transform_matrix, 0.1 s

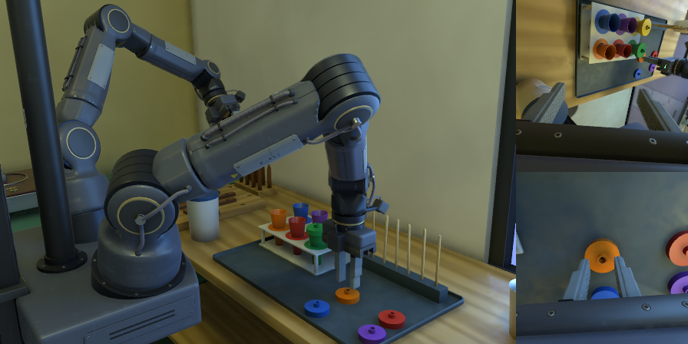R 478 -235 849, 0 0 -100, 0 -100 0, 30. L 519 231 1059, 1 -65 -76, 0 -76 65, 91. Base. Camera -244 -947 1380, 55 78 -28, 81 -58 -4
right matrix: 1.000 -0.003 -0.004 0.478 -0.003 -1.000 0.000 -0.235 -0.004 0.000 -1.000 0.849; gripper: 0.030
left matrix: 1.000 0.002 0.007 0.519 0.006 -0.764 -0.645 0.231 0.004 0.646 -0.764 1.059; gripper: 0.091
base: 0.000 0.000 0.000

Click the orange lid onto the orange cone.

right matrix: 1.000 -0.002 -0.002 0.478 -0.002 -1.000 0.000 -0.235 -0.002 0.000 -1.000 0.834
left matrix: 1.000 0.002 0.007 0.519 0.006 -0.763 -0.646 0.230 0.004 0.646 -0.763 1.059
